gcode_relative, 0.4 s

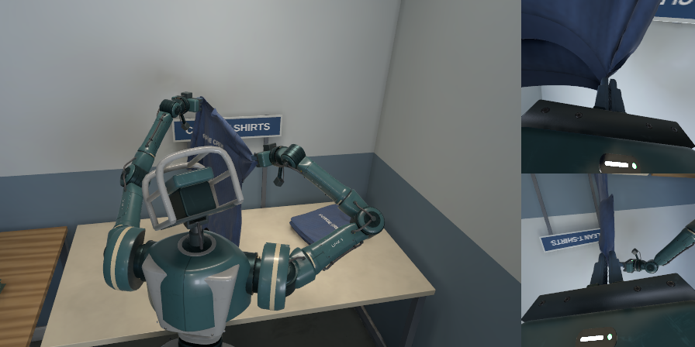R 473 -93 1436, 66 65 -38, -70 71 0, 5. L 768 194 1534, 96 -26 -12, 26 97 -1, 2. Base. Camera -811 -265 2045, 88 11 -46, 14 -99 3

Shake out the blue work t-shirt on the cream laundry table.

T1 G91 G1 X0.0 Y0.0 Z0.0 A0.0 B0.0 C0.0 S3.7
T2 G91 G1 X0.0 Y0.0 Z0.0 A0.0 B0.0 C0.0 S0.0
M100 (base) -28.6 48.4 -12.9
